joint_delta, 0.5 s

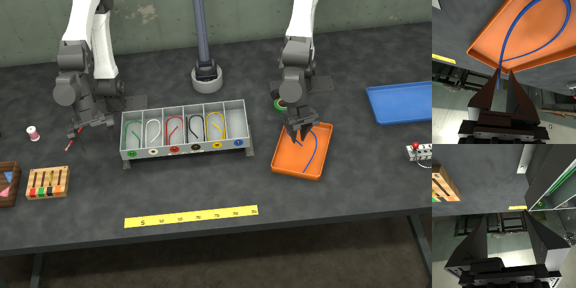R joints -8 -23 126 44 77 -20, 325 -312 120, 54 15 -83, -27 96 0, 75. L joints 16 -13 129 36 103 26, 340 238 75, 51 9 -86, -21 98 -2, 22. Camera 1309 38 1225, -65 -2 -76, 7 99 -8

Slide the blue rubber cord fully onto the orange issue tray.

L503446432625500500500
